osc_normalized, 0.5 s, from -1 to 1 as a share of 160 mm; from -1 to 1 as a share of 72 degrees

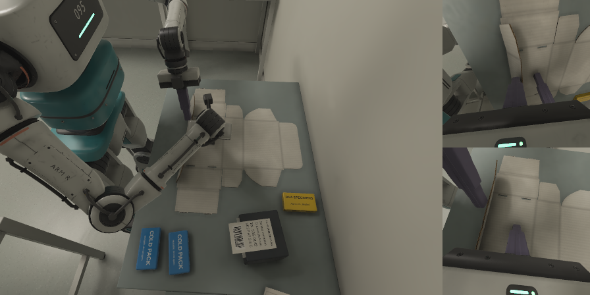R 422 -29 19, -6 47 -88, 100 0 -7, 0. L 339 18 75, 11 -34 -93, 99 0 11, 0. Base. Camera 474 -518 703, -1 54 -84, 100 3 0

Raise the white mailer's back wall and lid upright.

[0.333, -0.207, 0.267, -0.092, -0.056, -0.060, 0.99, 0.061, -0.277, 0.134, 0.004, -0.213, -0.570, 1.00, 0.000, 0.000, 0.000]
